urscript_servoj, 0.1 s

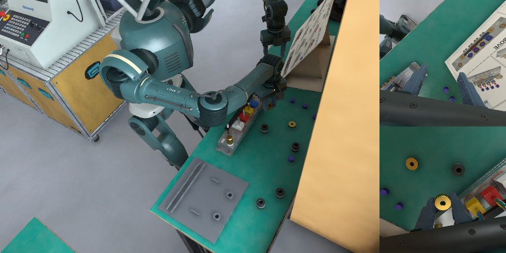R joints 83 -1 -97 78 -96 82 -65, 435 84 95, 1 0 -100, -58 -81 -1, 29. L joints 117 72 -125 122 -88 78 -8, 368 315 154, 0 0 -100, 82 57 0, 59. Torso joints 389. Base. Camera 670 -676 961, -43 48 -76, 86 49 -17
servoj([1.4524, -0.0150, -1.6868, 1.3541, -1.6723, 1.4297, -1.1389]) # right
rq_move(188) # right
servoj([2.0358, 1.2524, -2.1785, 2.1333, -1.5384, 1.3594, -0.1338]) # left
rq_move(118) # left
set_torso([0.389])
set_base([0.000, 0.000, 0.0000])

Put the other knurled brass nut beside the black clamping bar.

servoj([1.5239, 0.0859, -1.6414, 1.5373, -1.6150, 1.4907, -1.2752]) # right
rq_move(211) # right
servoj([1.9279, 1.0339, -2.1524, 2.0297, -1.5256, 1.2506, 0.2925]) # left
rq_move(150) # left
set_base([0.000, 0.000, 0.0001])
